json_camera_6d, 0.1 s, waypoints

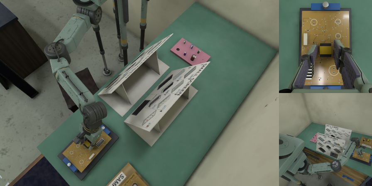R -242 234 820, -31 66 69, -76 -60 23, 38. Base. Camera 925, 3 -39 -92
{"arm": {"position": [-0.242, 0.234, 0.820], "rotation": [-0.564, 0.452, -0.691, -0.764, -0.604, 0.229], "gripper": 0.038}, "base": [0.000, 0.000, 0.000]}

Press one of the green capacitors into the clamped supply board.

{"arm": {"position": [-0.251, 0.196, 0.782], "rotation": [-0.559, 0.459, -0.690, -0.769, -0.598, 0.225], "gripper": 0.038}, "base": [0.000, 0.000, 0.000]}
